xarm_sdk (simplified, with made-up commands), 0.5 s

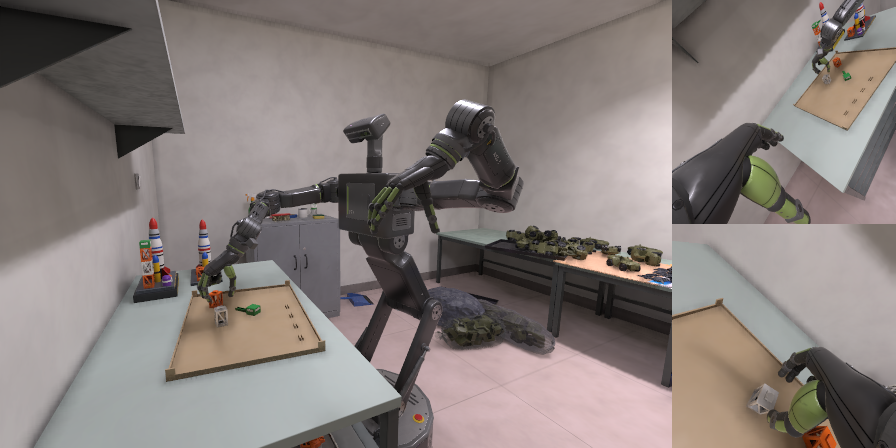R 635 -53 100, 0 0 -100, 99 -14 0, 48, tips 15 15 124, 24 78 125, 6 78 125, -10 40 66, -22 39 59. L 442 501 364, 1 -1 -100, -76 65 -1, 96, tips 15 12 123, 21 -106 124, 4 -106 125, -13 -107 122, -28 -104 102. Base. Camera 910 880 459, -61 -78 -15, -79 62 0
right.set_servo_cartesian([635.2, -53.5, 100.4, -179.8, -0.2, 82.2])
right.set_gripper_position(427)
right.move_thumb(14.6, 15.0, 124.4)
right.move_index(23.8, 78.1, 125.0)
right.move_middle(6.2, 78.3, 125.5)
right.move_ring(-10.0, 39.9, 65.8)
right.move_little(-21.9, 39.2, 59.1)
left.set_servo_cartesian([442.2, 500.9, 364.0, -179.3, -0.2, -130.4])
left.set_gripper_position(850)
left.move_thumb(15.1, 12.0, 123.1)
left.move_index(21.1, -105.7, 124.2)
left.move_middle(4.0, -106.2, 125.3)
left.move_ring(-12.5, -106.9, 121.5)
left.move_little(-28.1, -104.4, 102.2)
base.move(0.0, 0.0, 0.0)

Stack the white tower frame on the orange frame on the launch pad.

right.set_servo_cartesian([635.7, -53.0, 79.1, -180.2, 0.0, 82.1])
right.move_thumb(14.7, 15.7, 124.4)
right.move_index(23.8, 78.3, 125.1)
right.move_middle(6.2, 78.4, 125.5)
right.move_ring(-10.1, 39.9, 65.7)
right.move_little(-21.6, 39.7, 59.1)
left.set_servo_cartesian([442.1, 501.1, 364.0, -179.3, -0.2, -130.4])
base.move(0.0, -0.2, 0.0)
